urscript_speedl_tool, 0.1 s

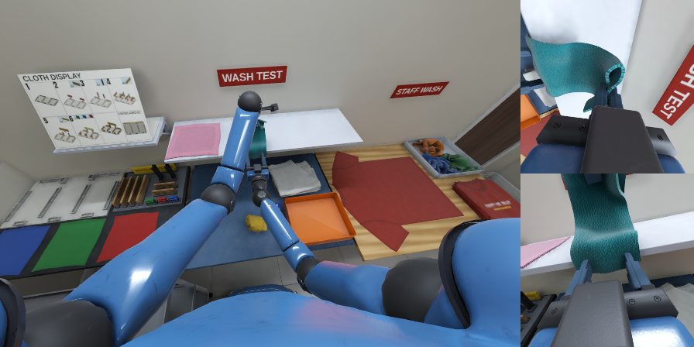R -25 614 581, -13 -5 99, 99 0 13, 62. L -34 465 666, -1 74 67, 0 -67 74, 7. Base. Head -6 52. Camera 1761, 0 79 62, 100 0 0

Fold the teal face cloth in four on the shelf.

speedl(in_tool([0.000, 0.000, 0.000, 0.00, 0.00, 0.00]), a=5) # right
rq_move(87) # right
speedl(in_tool([0.004, -0.010, 0.086, 0.00, 0.00, 0.00]), a=5) # left
rq_move(254) # left
set_base([0.000, 0.000, 0.00])
set_head([0.00, 0.00])
